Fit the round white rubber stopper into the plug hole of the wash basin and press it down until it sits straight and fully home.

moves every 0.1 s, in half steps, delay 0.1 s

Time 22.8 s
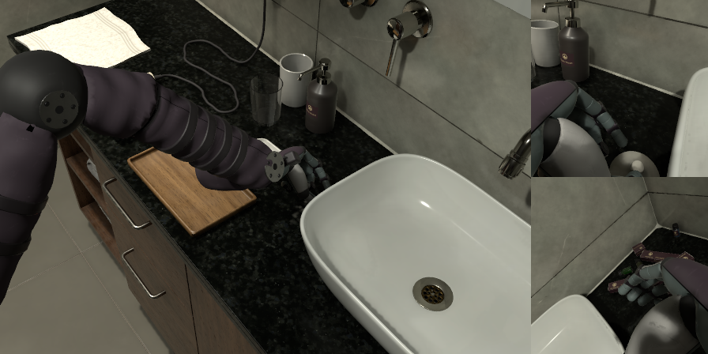C545 R580656325508553584593527475114t515476637i521609641m504609641r487610636l472611618e475581254 L532710443566574488482500402015t515481639i515436640m506465579r491467569l478468563e442604385

L520536495i500504500
L512522496500498500500t500497501i500503501
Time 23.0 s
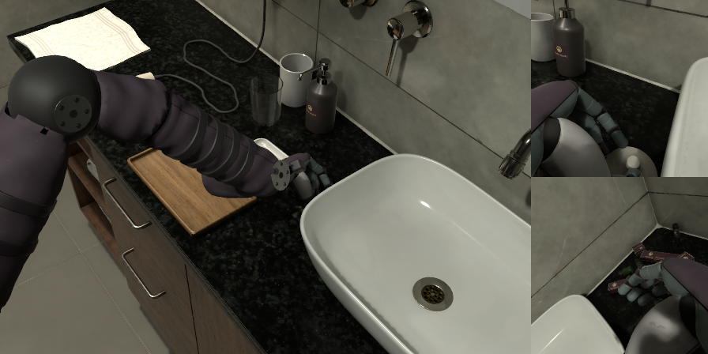C545 R580656325508553584593527475114t515476637i521609641m504609641r487610636l472611618e475581254 L534714443566574488482500402011t515477639i515438640m506465580r491468570l478468563e444606386

Lt500496500i500504500
L502502498t500496500i500505500l500500499
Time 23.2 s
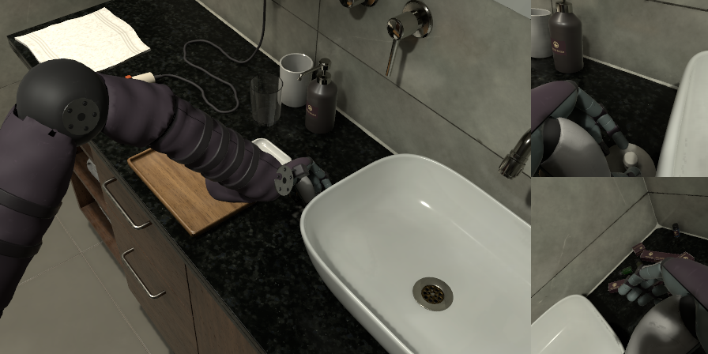C545 R580656325507553584593527475114t515476637i521609641m504609641r487610636l472611618e475581254 L534715443566574488482500402008t515476640i515440641m507465580r491467570l478468563e445607386

Lt500495500i500505500
Lt500496500i500505500
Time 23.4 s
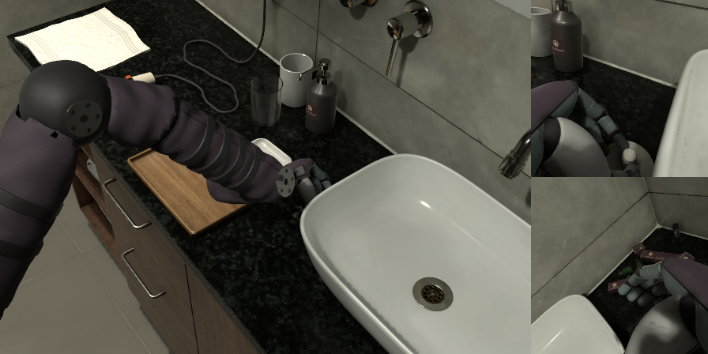C545 R580656325507553584593527475114t515476637i521609641m504609641r487610636l472611618e475581254 L534715443566574488482500402004t515473640i515443641m507465580r491467570l478468562e445607386

Lt499500500i500501500
Lt500497499i500504498m500500499r500500499
Lt501492498i501508497m500500496r500500496l500499497
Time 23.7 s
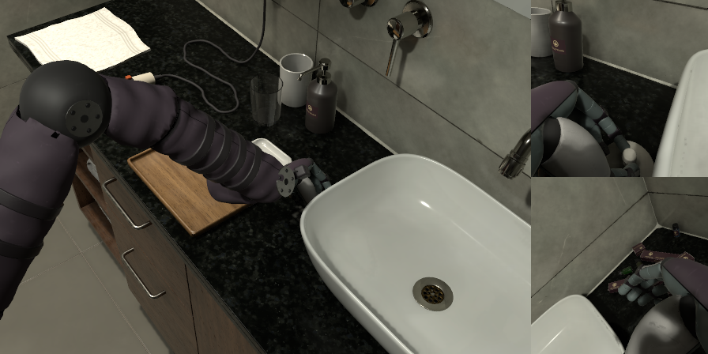C545 R580656325507553584593527475114t515476637i521609641m504609641r487610636l472611618e475581254 L534715443566574488482500402004t515473640i515443641m507465580r491467570l478468562e446607386

Lt501490497i501509496
Li501509497m500500496r500500496l500500497
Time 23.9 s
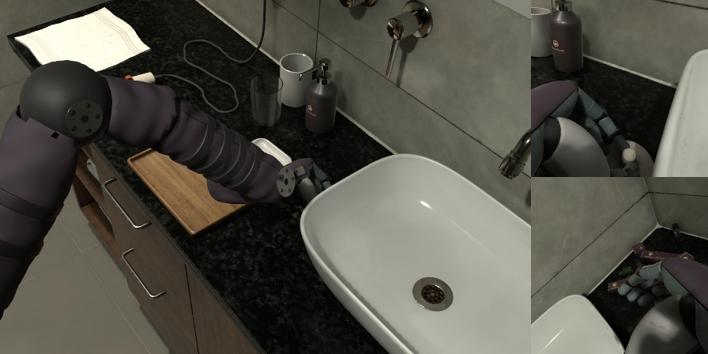C545 R580656325507553584593527475114t515476637i521609641m504609641r487610636l472611618e475581254 L534715443566574488482500402002t515472639i515445640m507465577r491467567l478468560e446607386

L498496500t501493498i501507497m500500496r500499496l500499497
L496482502t500496499i500504499m500500496l500499497
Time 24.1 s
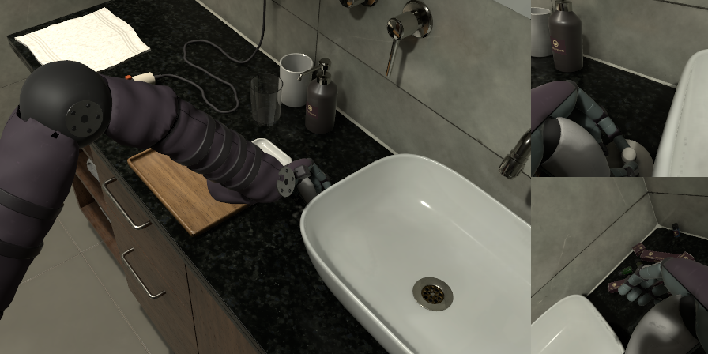C545 R580656325507553584593527475114t515476637i521609641m504609641r487610636l472611618e475581254 L534715443566574488482500402001t515471639i515445640m507465575r491467565l478468559e446607386

L492464506t500497500m500500496r500499497l500499497
L488438512m500499497r500499498l500499498
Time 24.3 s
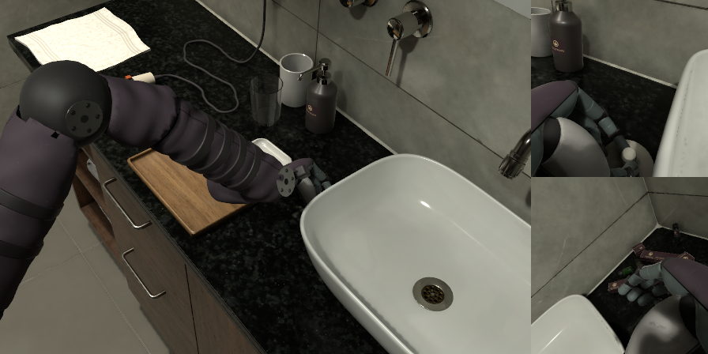C545 R580656325507553584593527475114t515476637i521609641m504609641r487610636l472611618e475581254 L534714443566574488482500402001t515471639i515445640m507465572r491466563l478467557e445606385

L483416519500502500500i501504499
L477392527500510500500
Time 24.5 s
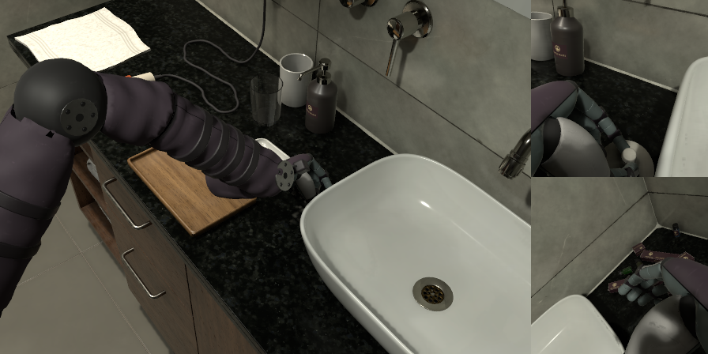C545 R580656325507553584593527475114t515476637i521609641m504609641r487610636l472611618e475581254 L533710444566574488483500402002t515472640i515445640m507464570r491466561l478466555e443604383

L473374531500520500500
L473360533500526500500
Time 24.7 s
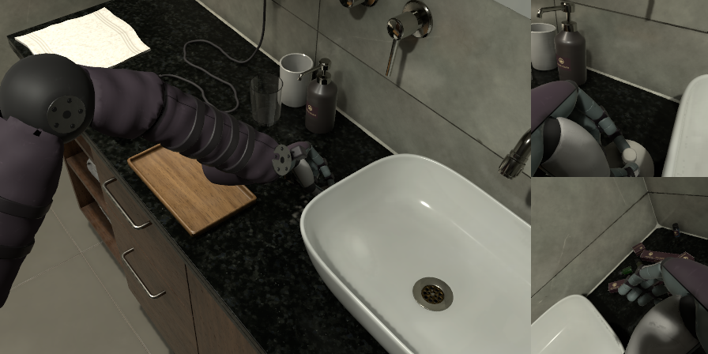C545 R580656325507553584593527475114t515476637i521609641m504609641r487610636l472611618e475581254 L532702446565574487480500402002t515472640i515445640m507464570r491466561l478466555e438600382

L481358523500530502500
L506374492500532502500
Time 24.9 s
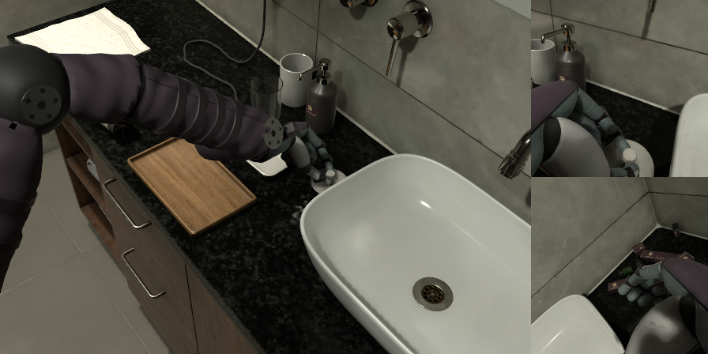C545 R580656325507553584593527475114t515476637i521609641m504609641r487610636l472611618e475581254 L530692448564574482474500404002t515472640i515445640m507464570r491466561l478466555e432598382

L537402453500534502500
L566440418500534500500
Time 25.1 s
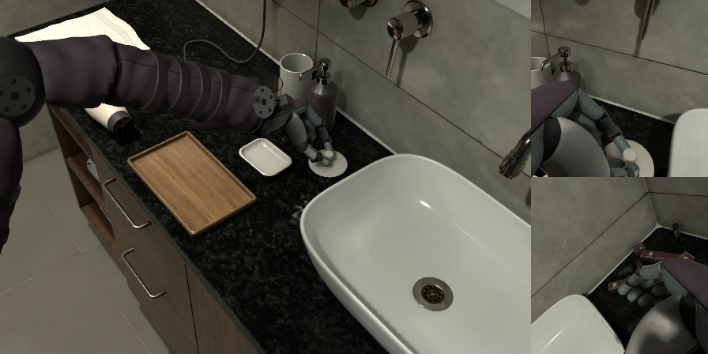C545 R580656325507553584593527475114t515476637i521609641m504609641r487610636l472611618e475581254 L530682448562575477466500406002t515472640i515445640m507464570r491466561l478466555e429596381

L585470398500534500500
L591498389500534500500
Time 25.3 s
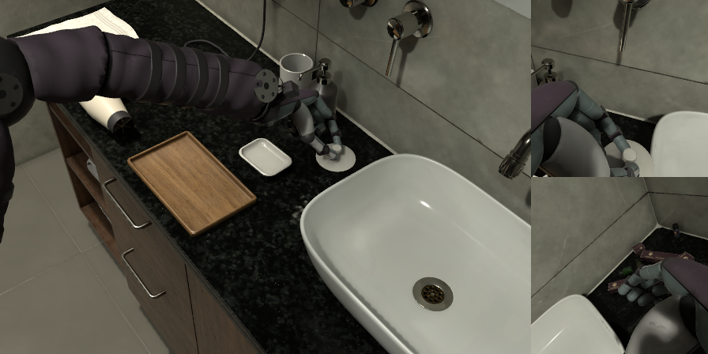C545 R580656325508553584593527475114t515476637i521609641m504609641r487610636l472611618e475581254 L535678441560575472457500410002t515472640i515445640m507464570r491466561l478466555e430596380

L593516387500532500500
L585532394500530500500
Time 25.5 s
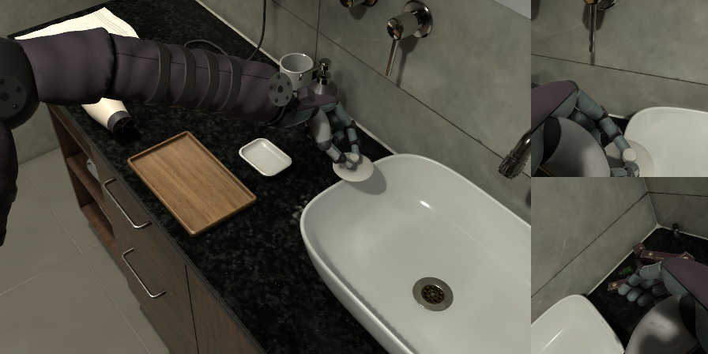C545 R580656325508553584593527475114t515476637i521609641m504609641r487610636l472611618e475581255 L542678433557575466450499414002t515472640i515445640m507464570r491466561l478466555e432596380

L575540406500526500500
L562542424500520500500
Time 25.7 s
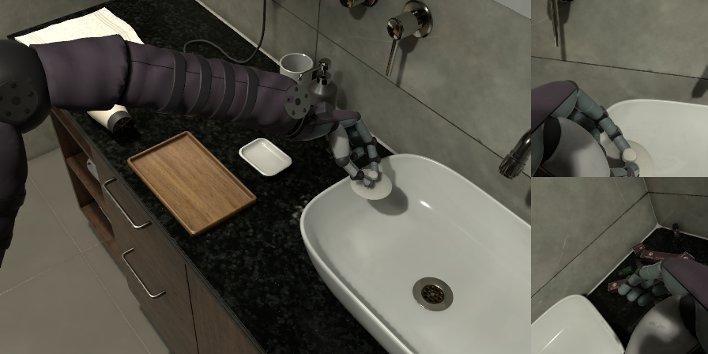C545 R580656325508553584593527475114t515476637i521609641m504609641r487610636l472611618e475581255 L549680425554575462443499418002t515472640i515445640m507464570r491466561l478466555e436598380

L546538441
L529526461
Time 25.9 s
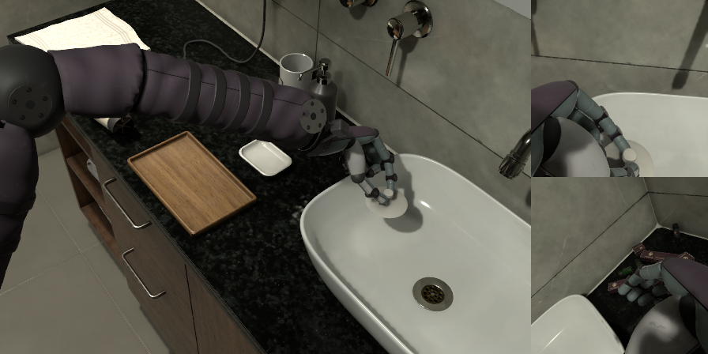C545 R580656325507553584593527475114t515476637i521609641m504609641r487610636l472611618e475581254 L554684419551576459439499421002t515472640i515445640m507464570r491466561l478466555e439600381

hold
hold
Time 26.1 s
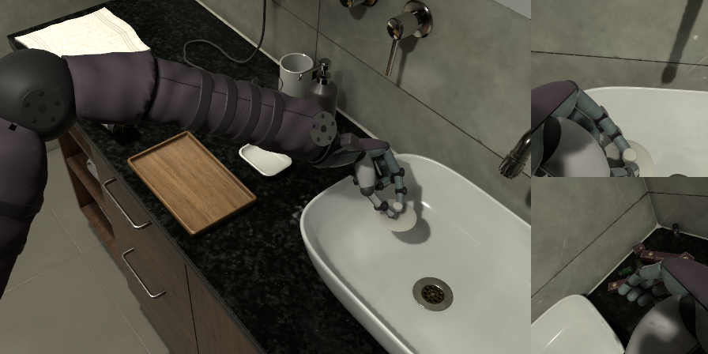C545 R580656325507553584593527475114t515476637i521609641m504609641r487610636l472611618e475581254 L556686416551575458437499422002t515472640i515445640m507464570r491466561l478466555e441601381

hold
Lt501495499m500500501r500500501l500500501
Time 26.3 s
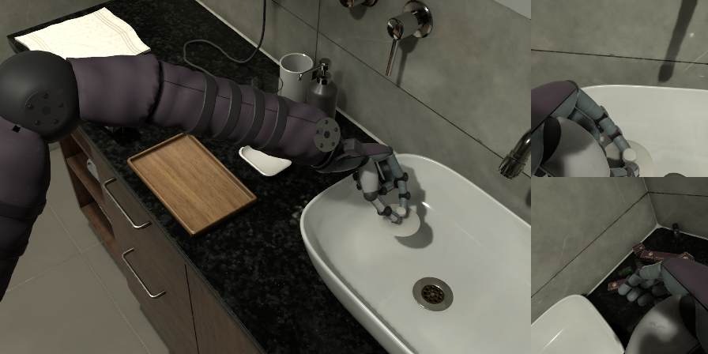C545 R580656325507553584593527475114t515476637i521609641m504609641r487610636l472611618e475581254 L556686415551575458437499422002t515472640i515445640m507464570r491466561l478466555e441601381

hold
L500500496
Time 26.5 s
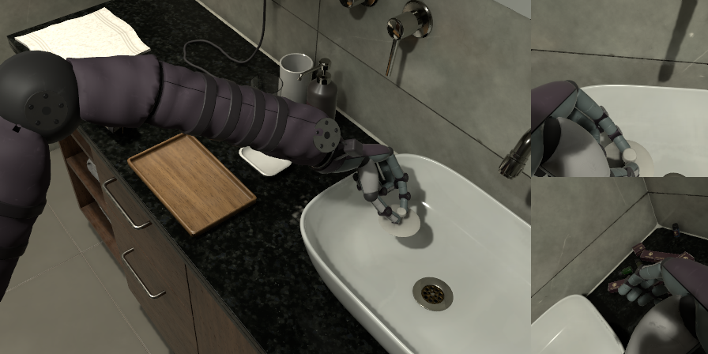C545 R580656325507553584593527475114t515476637i521609641m504609641r487610636l472611618e475581254 L556686415551575458437499422002t515471640i515445640m507464570r491466562l478466556e441601381

L508508486502500500500
L517520472
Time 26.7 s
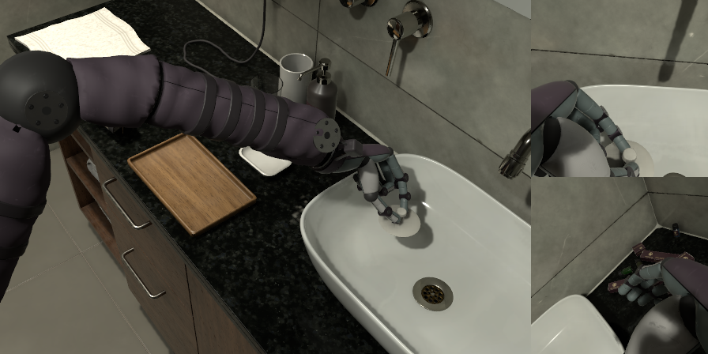C545 R580656325507553584593527475114t515476637i521609641m504609641r487610636l472611618e475581254 L556686415551575458437499422002t515471640i515445640m507464571r491466562l478466556e441601381

L531532455
L540542443
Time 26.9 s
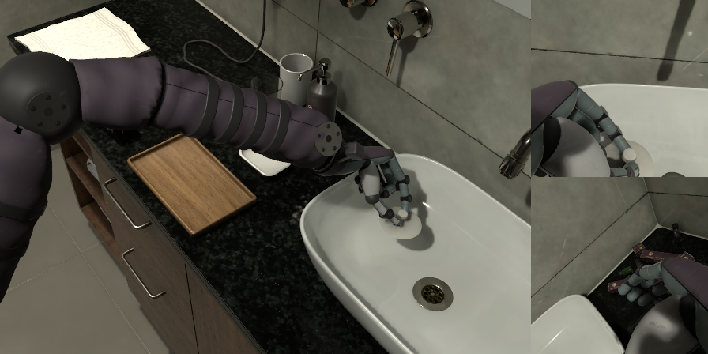C545 R580656325508553584593527475114t515476637i521609641m504609641r487610636l472611618e475581254 L558688413551576459437500422002t515471640i515445640m507464571r491466562l478466556e443601380

L546552433
L550558427
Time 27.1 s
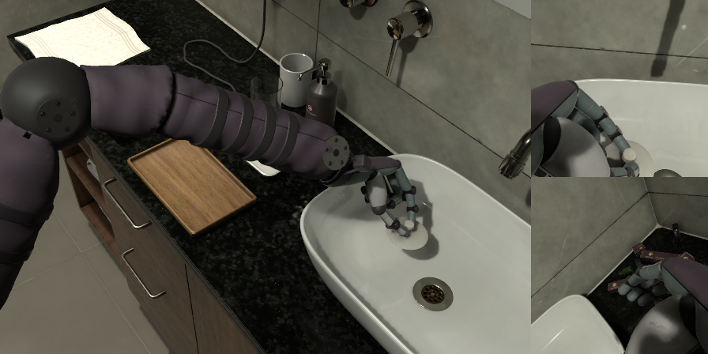C545 R580656325508553584593527475114t515476637i521609641m504609641r487610636l472611618e475581254 L561691409551576459437500422002t515471640i515445640m507464571r491466562l478466556e447602378

L548562429
L542564439
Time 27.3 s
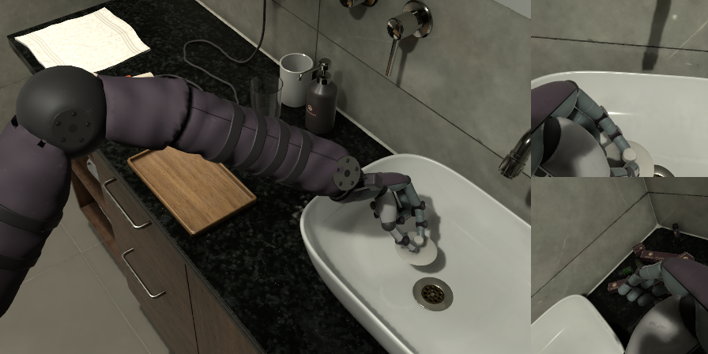C545 R580656325508553584593527475114t515476637i521609641m504609641r487610636l472611618e475581255 L565696403551576459437500422002t515471640i515445640m507464571r491466562l478466556e452604376

L531564453
L521558465
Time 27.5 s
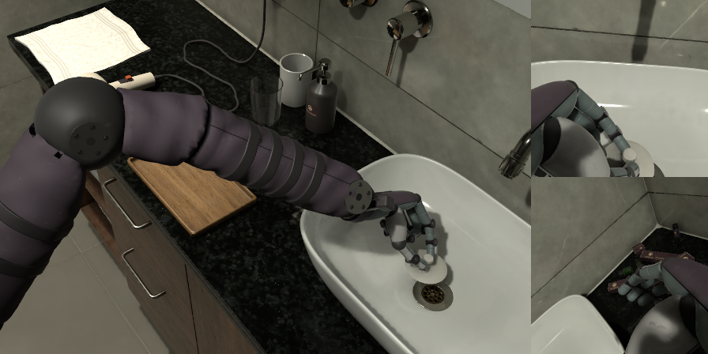C545 R580656325508553584593527475114t515476637i521609641m504609641r487610636l472611618e475581255 L569701399551576459437500422002t515471640i515445640m507464571r491466562l478466556e456607374

L513548478
L508536488500500498500t500496499i500503499
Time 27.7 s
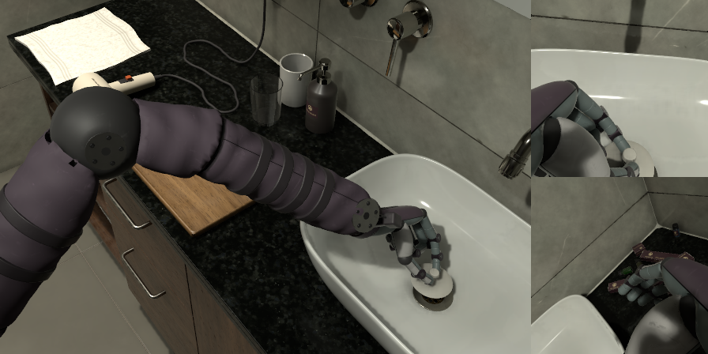C545 R580656325507553584593527475114t515476637i521609641m504609641r487610636l472611618e475581255 L570705396551576459437500422002t515471640i515445640m507464571r491466562l478466556e458609374

L504522494t500499500i500501500
Lt500501500i500499500
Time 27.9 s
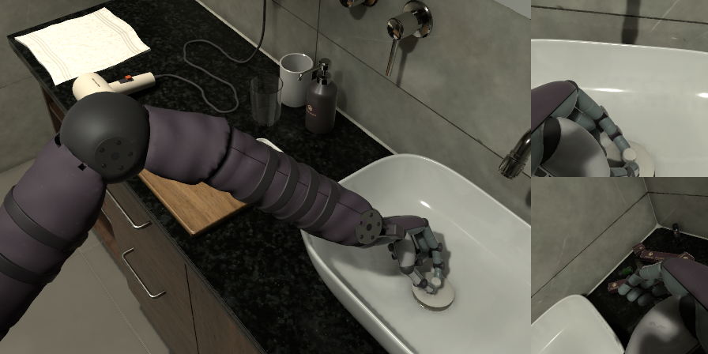C545 R580656325507553584593527475114t515476637i521609641m504609641r487610636l472611618e475581254 L571708395551576459437500422002t515471640i515445641m507464571r491466562l478466556e459610375

Lt500504500i500497500
L498502498t500506500i500495500
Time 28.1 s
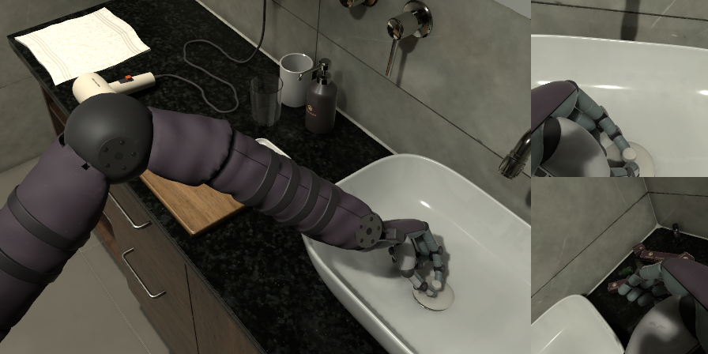C545 R580656325507553584593527475114t515476637i521609641m504609641r487610636l472611618e475581254 L571709395551575459437500422003t515472640i515444641m507464571r491466562l478466556e459611376

Lt500507500i500494500m500500503r500501504l500501503
Lm500501506r500502506l500502505
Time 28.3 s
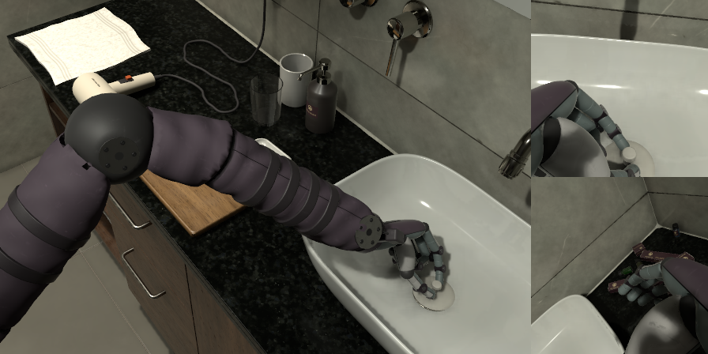C545 R580656325507553584593527475114t515476637i521609641m504609641r487610636l472611618e475581254 L571709395551575459437500422009t515476640i515440641m507464571r491466562l478466556e459611376

Lm500501507r500502506l500502505
Li500499500
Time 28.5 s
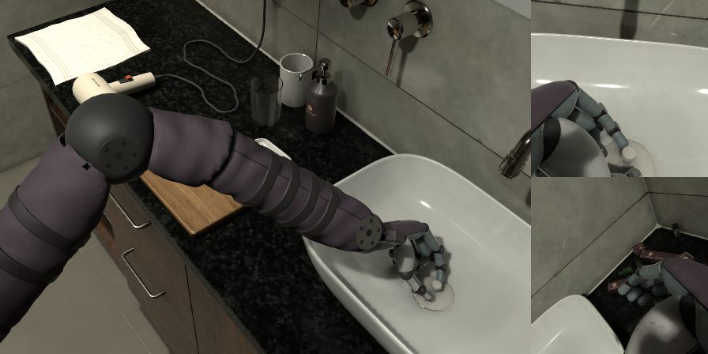C545 R580656325507553584593527475114t515476637i521609641m504609641r487610636l472611618e475581254 L571710395551575459437500422013t515479640i515438641m507465575r491467567l478468560e459611376

Lm500500503r500500502
Ll500500501
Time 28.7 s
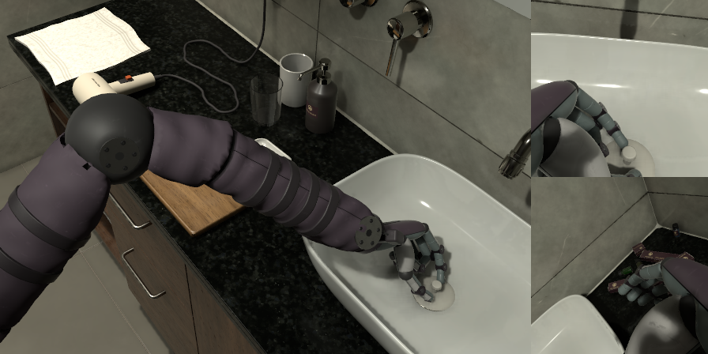C545 R580656325507553584593527475114t515476637i521609641m504609641r487610636l472611618e475581254 L571710395551575459437500422014t515480640i515437641m507465579r491468570l478468562e459611376

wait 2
L498486500
L496474498
L492466492
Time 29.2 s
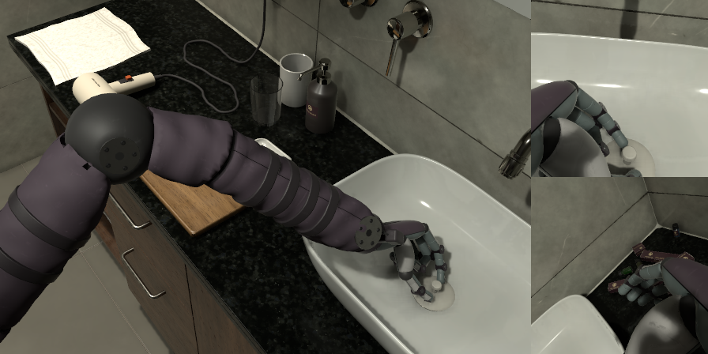C545 R580656325507553584593527475114t515476637i521609641m504609641r487610636l472611618e475581254 L571709395551575459437500422014t515480640i515437641m507465580r491468570l478468562e459610375

L486468486
L483476482
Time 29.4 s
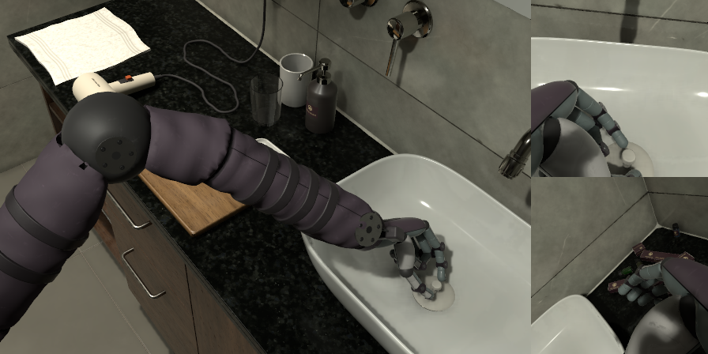C545 R580656325507553584593527475114t515476637i521609641m504609641r487610636l472611618e475581254 L571707394551575459437500422014t515480640i515437641m507465580r491468570l478468562e458608374

L483484482
L488496486
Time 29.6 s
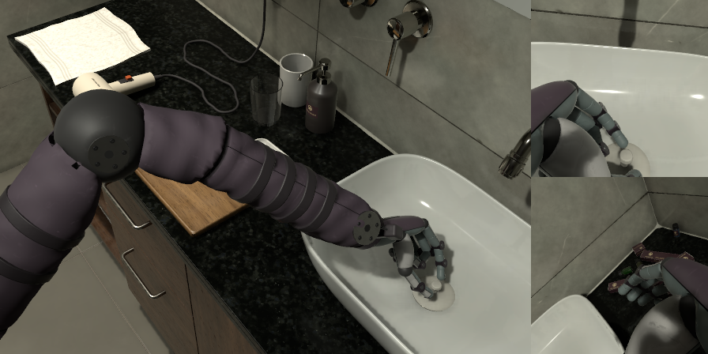C545 R580656325507553584593527475114t515476637i521609641m504609641r487610636l472611618e475581254 L570705393551575459437500422014t515480640i515437641m507465580r491468570l478468562e457607373

L490504490
L494512496
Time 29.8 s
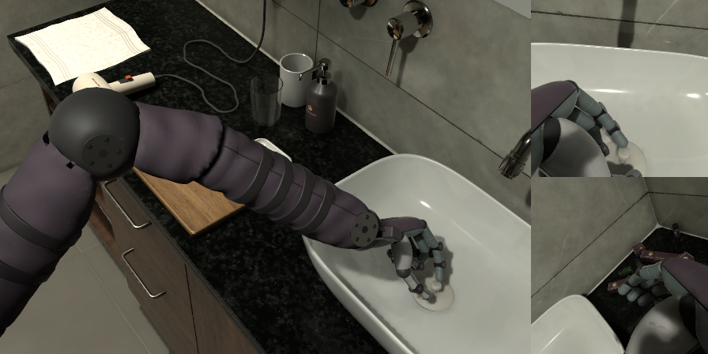C545 R580656325507553584593527475114t515476637i521609641m504609641r487610636l472611618e475581254 L569704392551575459437500422014t515480640i515437641m507465580r491468570l478468562e457606373

L496518498
L496522498
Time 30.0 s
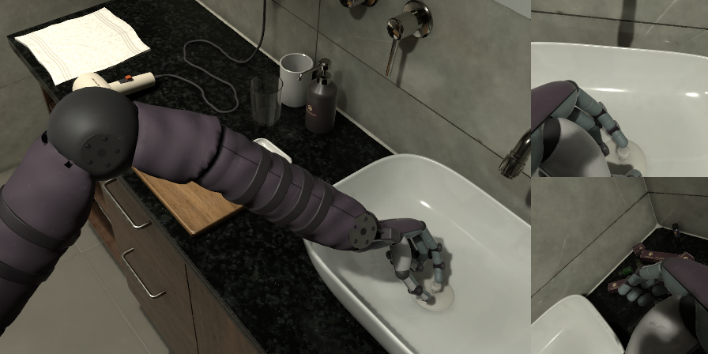C545 R580656325507553584593527475114t515476637i521609641m504609641r487610636l472611618e475581254 L569705392552575459437501422013t515480640i515437640m507465580r491468570l478468562e457606373

L496526498
Li499498501
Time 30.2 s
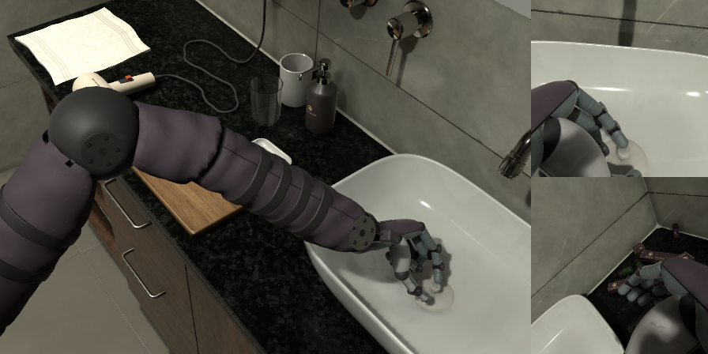C545 R580656325507553584593527475114t515476637i521609641m504609641r487610636l472611618e475581254 L569706392552575459437501422013t515480640i516439640m507465580r491468570l478468562e457607374

hold
Li498496502
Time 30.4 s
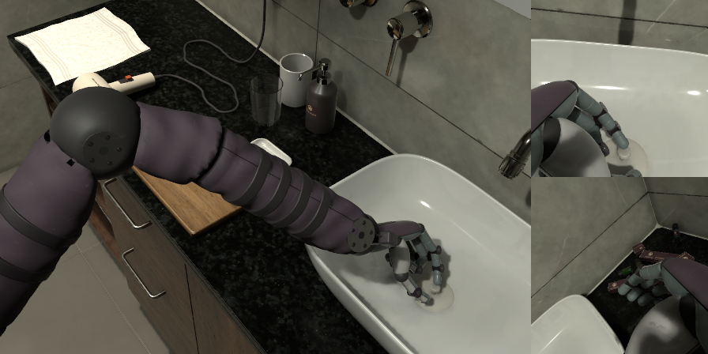C545 R580656325507553584593527475114t515476637i521609641m504609641r487610636l472611618e475581254 L569706392553575460437502422012t515480640i516440639m507465580r491468570l478468562e457607374

hold
Li498495502
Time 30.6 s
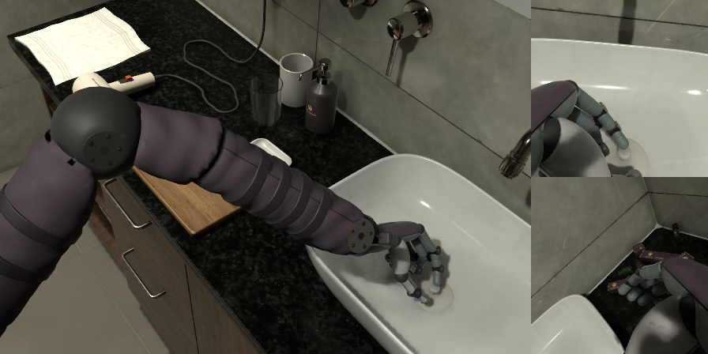C545 R580656325507553584593527475114t515476637i521609641m504609641r487610636l472611618e475581254 L569707392553575460437502422012t515480640i516440640m507465580r491468570l478468562e457608375

Li498494502
L496512496
L496492496i498493503
L494468496t500506500i497486502
L488436494t500517500i497472501
